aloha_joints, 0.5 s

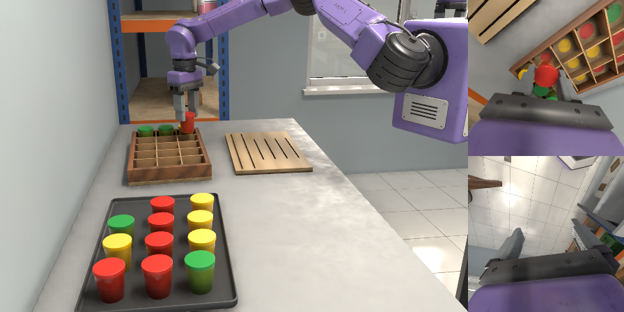R joints 169 -20 -41 109 50 -91 -19, 383 -398 301, 0 0 -100, 0 100 0, 94. L joints 123 1 -45 72 62 -79 -2, 552 492 112, 0 0 -100, -39 92 0, 44. Torso joints 675. Base. Camera -525 1014 425, 79 -50 -35, -53 -85 -1
[2.149, 0.015, -0.786, 1.251, 1.083, -1.373, -0.039, 0.47, 2.954, -0.343, -0.724, 1.909, 0.865, -1.593, -0.332, 1.00, 0.675, 0.000, 0.000, 0.000]

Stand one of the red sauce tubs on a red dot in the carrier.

[2.058, 0.028, -0.763, 1.252, 1.104, -1.272, -0.099, 0.44, 2.955, -0.342, -0.724, 1.906, 0.865, -1.598, -0.329, 1.00, 0.674, 0.000, 0.000, 0.000]
